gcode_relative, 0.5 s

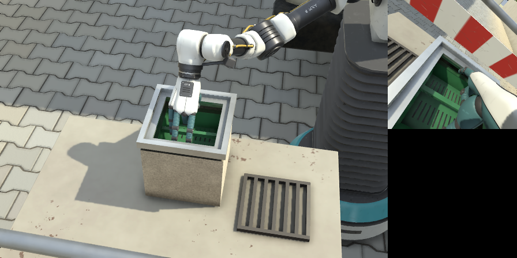R 552 -604 200, -8 2 -100, 100 -5 -9, 94, tips 14 -21 117, 25 135 105, 5 40 64, -12 138 105, -28 100 105. Base. Camera 1473 -439 1145, -69 -12 -72, -18 98 0

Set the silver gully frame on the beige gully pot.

G91 G1 X0.5 Y-0.1 Z-14.3 A0.0 B0.0 C0.0 S96.0
